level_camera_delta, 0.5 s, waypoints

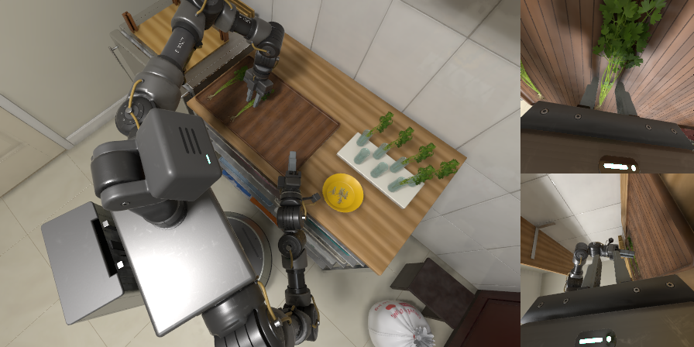R 113 800 371, 7 0 100, 0 100 0, 22. L -28 897 671, -26 93 -25, 70 0 -72, 31. Base. Camera 919, 0 93 36, 100 0 0

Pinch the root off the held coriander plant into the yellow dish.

R500500500 L500500500500500500496 B500500500
